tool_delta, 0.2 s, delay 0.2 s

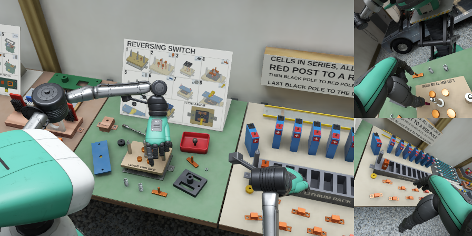R 218 858 585, 0 100 0, 68 0 73, 96, tips 15 -12 123, 21 106 124, 4 106 125, -13 107 122, -28 104 102. L -129 968 841, -8 100 -5, 0 5 100, 44, tips 15 -4 126, 15 -81 125, 6 -44 74, -10 -40 66, -21 -39 60. Base. Camera 1926, -4 69 72, 100 5 0

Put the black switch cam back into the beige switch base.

R500500500 L469490504511502435483t500487499i500510500m500500500r500500500l500500500 B500500500
